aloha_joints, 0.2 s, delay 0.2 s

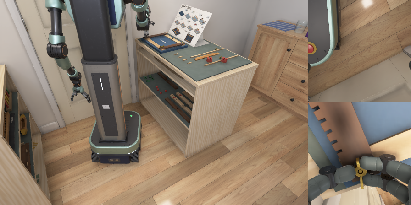R joints 38 2 62 1 -100 170, 611 -251 845, 0 0 -100, -99 -17 0, 5, tips 0 -13 129, 12 8 130, -12 10 131. L joints -32 4 66 0 -35 -89, 80 286 488, 0 6 -100, 3 100 6, 126, tips 0 75 145, 12 -74 147, -12 -74 147. Torso joints 737. Base. Camera -1184 -337 1480, 78 0 -62, 1 -100 0
[-0.556, 0.072, 1.157, 0.002, -0.605, -1.561, 1.00, 0.000, 0.075, 0.145, 0.012, -0.074, 0.147, -0.012, -0.074, 0.147, 0.671, 0.028, 1.075, 0.023, -1.740, 2.958, 0.04, 0.000, -0.013, 0.129, 0.012, 0.008, 0.130, -0.012, 0.010, 0.131, 0.737, 0.000, 0.000, 0.000]

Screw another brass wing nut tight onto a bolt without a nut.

[-0.557, 0.072, 1.157, 0.001, -0.604, -1.561, 1.00, 0.000, 0.075, 0.145, 0.012, -0.074, 0.147, -0.012, -0.074, 0.147, 0.676, 0.030, 1.112, 0.026, -1.786, 2.760, 0.16, 0.000, -0.021, 0.129, 0.012, 0.021, 0.131, -0.012, 0.020, 0.131, 0.737, 0.000, 0.000, 0.000]
